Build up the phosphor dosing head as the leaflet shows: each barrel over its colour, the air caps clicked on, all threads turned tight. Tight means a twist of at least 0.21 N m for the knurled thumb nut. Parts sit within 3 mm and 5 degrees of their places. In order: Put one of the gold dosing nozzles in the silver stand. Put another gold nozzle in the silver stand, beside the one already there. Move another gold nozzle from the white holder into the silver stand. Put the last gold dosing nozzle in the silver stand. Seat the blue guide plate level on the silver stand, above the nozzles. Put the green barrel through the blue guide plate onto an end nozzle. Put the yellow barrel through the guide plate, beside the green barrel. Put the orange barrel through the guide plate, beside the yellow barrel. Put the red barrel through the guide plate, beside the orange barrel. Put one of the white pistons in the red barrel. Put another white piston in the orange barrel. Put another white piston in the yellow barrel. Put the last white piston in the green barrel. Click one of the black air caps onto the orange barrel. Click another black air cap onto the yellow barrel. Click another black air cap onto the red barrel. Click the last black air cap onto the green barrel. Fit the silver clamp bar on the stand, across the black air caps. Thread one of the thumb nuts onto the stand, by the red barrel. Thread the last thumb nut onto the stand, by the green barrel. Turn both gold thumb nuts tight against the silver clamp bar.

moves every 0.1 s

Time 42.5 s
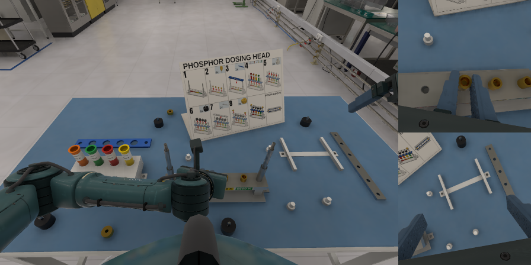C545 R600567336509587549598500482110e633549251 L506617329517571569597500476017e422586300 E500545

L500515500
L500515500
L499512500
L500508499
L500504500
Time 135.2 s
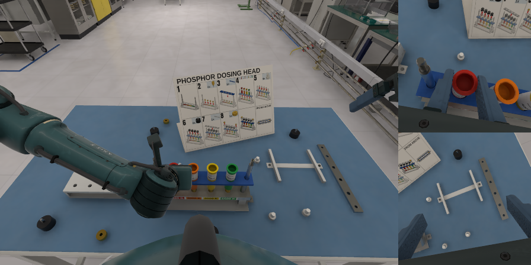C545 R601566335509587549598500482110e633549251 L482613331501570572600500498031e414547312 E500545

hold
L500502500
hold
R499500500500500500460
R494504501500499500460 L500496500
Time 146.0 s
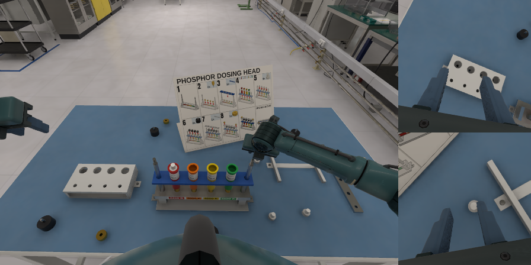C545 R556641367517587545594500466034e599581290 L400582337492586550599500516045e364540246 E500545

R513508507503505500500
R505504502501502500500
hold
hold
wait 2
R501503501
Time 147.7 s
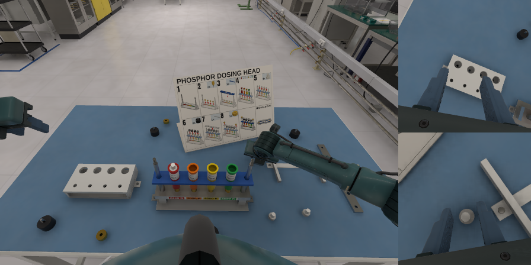C545 R559650369518587546593500463029e597584289 L400582337492586550599500516045e364540246 E500545

hold
hold
hold
hold
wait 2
R499496499
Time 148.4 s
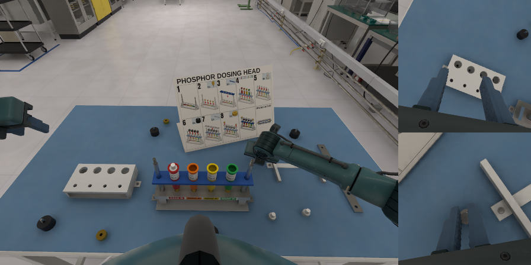C545 R559650369518587546593500463011e597584289 L400582337492586550599500516045e364540246 E500545

R498491498
R493483496499498500500
R486476492497496500500
R477469486495493500500
R470465480493491501500
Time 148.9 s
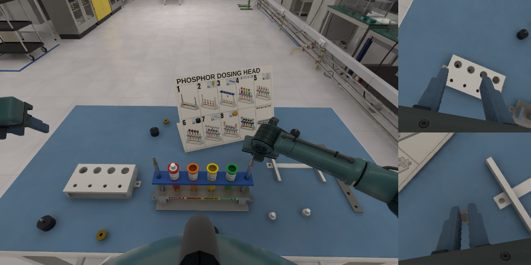C545 R553640365515588544595499469011e599581290 L400582337492586550599500516045e364540246 E500545

R465463477492490501500
R463462476492489501500
R462462476492489501500
R462462475491489501500
R462462475491489501500
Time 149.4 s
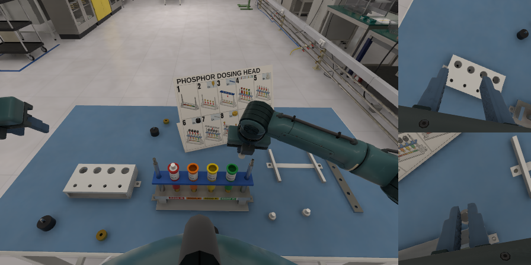C545 R534620353506594533599498488011e595575297 L400582337492586550599500516045e364540246 E500545

R462462475492489501500
R462463475492489501500
R462465475494489501500e476484519
R460474476500489502500e479484516
R459485476507489502500e479490512
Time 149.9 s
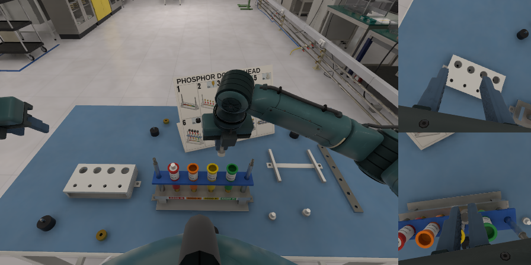C545 R513602340498597525600500508011e584568306 L400582337492586550599500516045e365540246 E500545

R460497478513490503500e481502506
R463504482518491504500
R471507487516493503500
R481505491511495502500
R491503496505498502500
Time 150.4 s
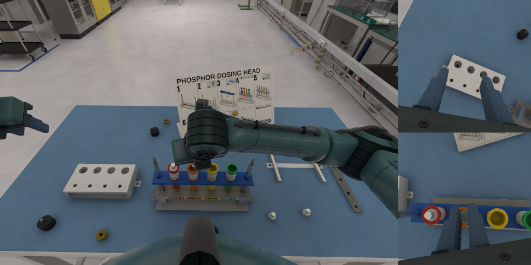C545 R497602332490588546598500522011e576570308 L400582337492586550599500516045e364540246 E500545

R497501498502499501500
R500500500
R500500500500500500500
hold
R500503500
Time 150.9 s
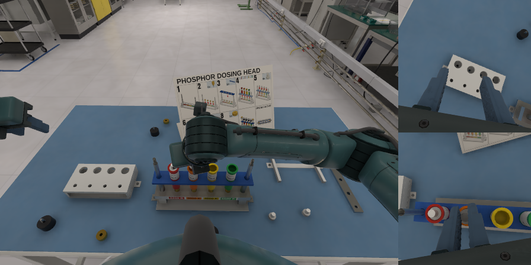C545 R496603331488587549597500523011e576570308 L400582337492586550599500516045e364540246 E500545

R500507501
R500511501
R500513501
R500512500
R500509500
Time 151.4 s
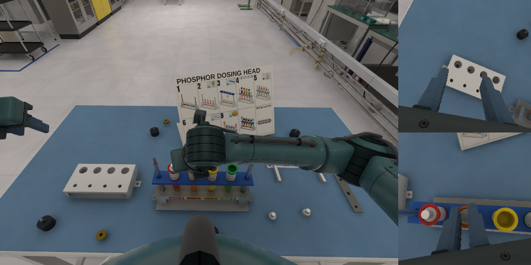C545 R496608331488586549597500523011e576573307 L400582337492586550599500516045e364540246 E500545

R500505500
hold
hold
R500504500499500499513
hold
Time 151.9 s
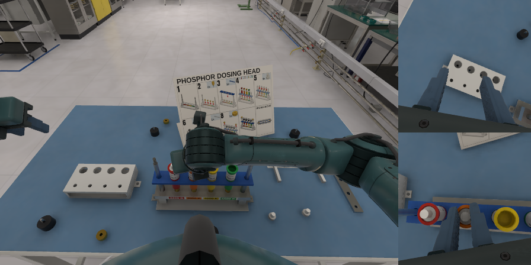C545 R495609331488587549597500523019e576573307 L400582337492586550599500516045e364540246 E500545

R500501501500500500500
hold
hold
R500498500
R501494499
R503488494500501500500
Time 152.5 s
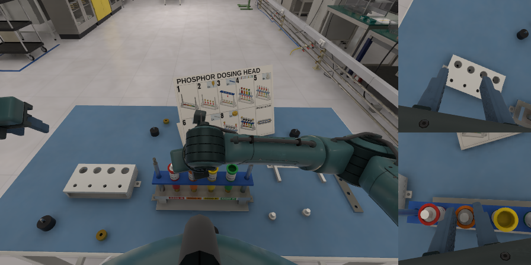C545 R496608331488587549597500523024e576572307 L400582337492586550599500516045e364540246 E500545

R507486487
R513490480500502500500
R520497475500504500510
R529508476500505500500
R535518481500505500500
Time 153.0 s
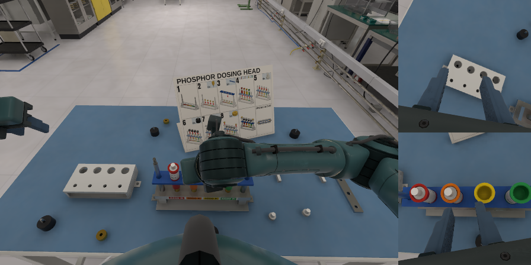C545 R504605321491587549598500518034e582573305 L400582337492586550599500516045e365540246 E500545

R540526489500505500500
R543530494500505500500
R544532497500505499500
R544532497499505499500
R544532498499505500500
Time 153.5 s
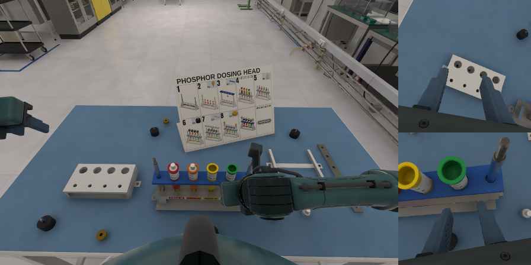C545 R527620317496587550600500509034e604575290 L400582337492586550599500516045e364540246 E500545

R545531498500505500500
R545531498500505500500
R544531498500505500500
R540529498500504500500
R535525498500504500500
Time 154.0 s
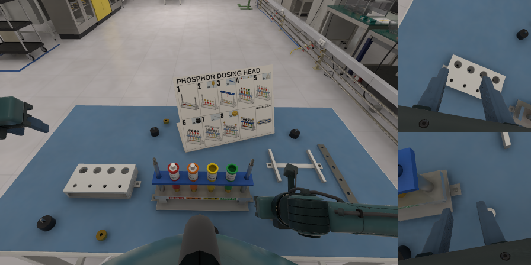C545 R550637315500587550600500500034e621571271 L400582337492586550599500516045e364540246 E500545

R526518498500503500500
R516511499500502500500
R508505500
hold
hold
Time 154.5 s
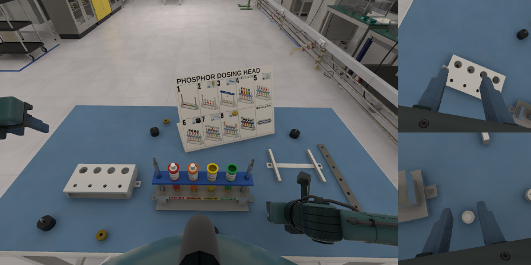C545 R558642315501587550600500497034e624568265 L400582337492586550599500516045e364540246 E500545

R500500500
R500501500
R500504499
R499508498
R499513498
R499516498
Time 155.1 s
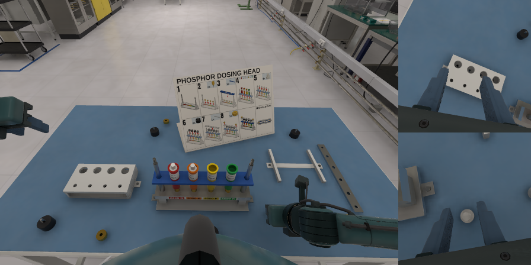C545 R558645314502587550600500497034e623570265 L400582337492586550599500516045e364540246 E500545

R500514499
R500510500
hold
R500501500
hold
